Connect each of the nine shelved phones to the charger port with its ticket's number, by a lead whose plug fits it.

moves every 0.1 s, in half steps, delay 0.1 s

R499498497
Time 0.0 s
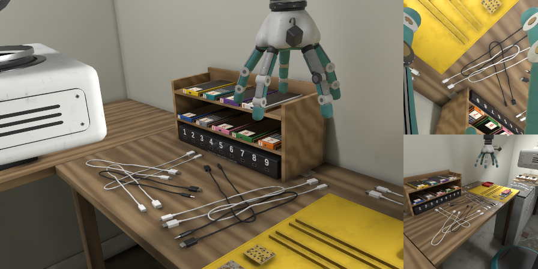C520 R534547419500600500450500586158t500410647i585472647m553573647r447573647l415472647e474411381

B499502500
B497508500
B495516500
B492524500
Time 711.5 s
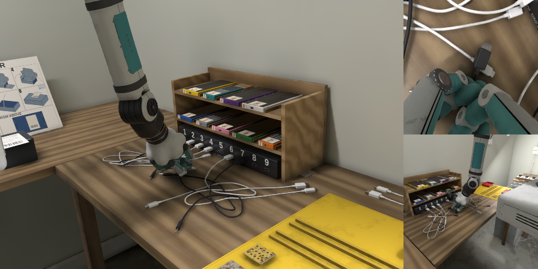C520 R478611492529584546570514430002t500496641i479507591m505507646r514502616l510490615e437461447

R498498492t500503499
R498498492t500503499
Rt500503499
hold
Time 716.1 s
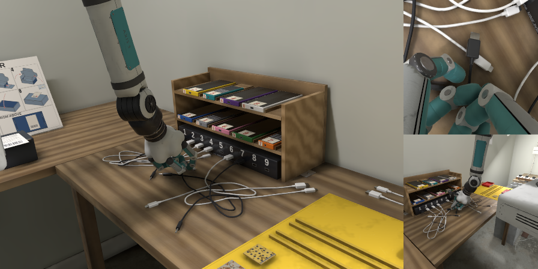C520 R478609491529584546570514430024t500476639i479507591m513518646r514502616l510490616e436459445

Rt500496500
Rt500496500
hold
Rt500496500
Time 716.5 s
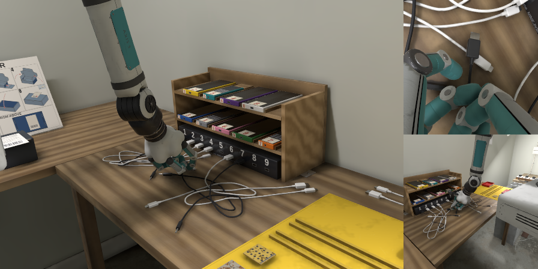C520 R478609491529584546570514430027t500471639i479507591m513518646r514502616l510490616e436459445

Rt500496500
hold
Rt500496500
Rt500496500
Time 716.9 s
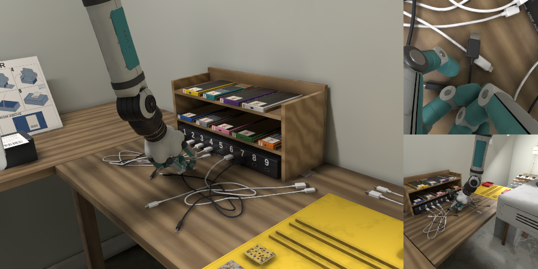C520 R478609491529584546570514430030t500467639i479507591m513518646r514502616l510490616e436459445

Rt500503499
Rt500508498
hold
Rt500507498
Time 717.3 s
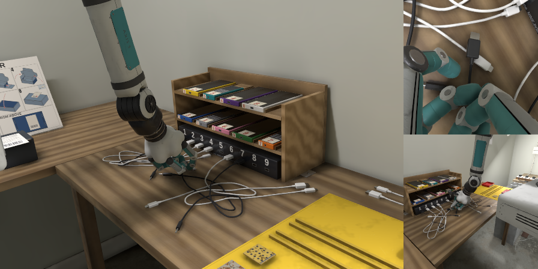C520 R478609491529584546570514430028t500470638i479507591m513518646r514502616l510490616e436459445

Rt500507498
hold
Rt500506499
Rt500505499
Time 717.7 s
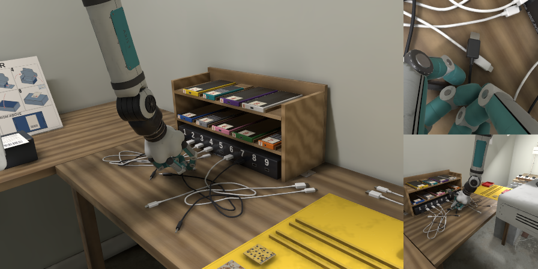C520 R478609491529584546570514430023t500477636i479507591m513518646r514502616l510490616e436459445

Rt500505500
Rt500505500
hold
hold
